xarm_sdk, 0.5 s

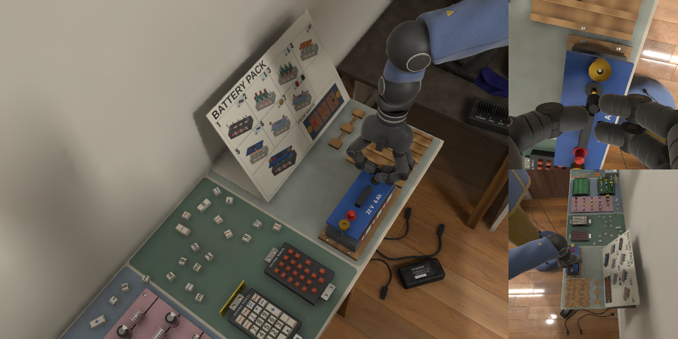R 611 -350 125, -7 14 -99, -92 -38 1, 6, tips 0 -16 159, 15 15 161, -15 12 160. Base. Camera 263 183 1092, 47 -28 -83, -62 -78 -9
arm.set_servo_cartesian([610.9, -350.2, 125.0, 179.5, 9.1, -67.6])
arm.set_gripper_position(36)
arm.move_thumb(0.0, -15.8, 158.8)
arm.move_index(15.2, 14.5, 160.8)
arm.move_middle(-15.2, 11.8, 159.5)
base.move(0.0, 0.0, 0.0)

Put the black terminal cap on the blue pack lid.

arm.set_servo_cartesian([609.7, -347.7, 99.5, 179.5, 9.1, -67.6])
arm.set_gripper_position(19)
arm.move_thumb(0.0, -14.4, 157.7)
arm.move_index(15.2, 12.0, 159.4)
arm.move_middle(-15.2, 12.1, 159.8)
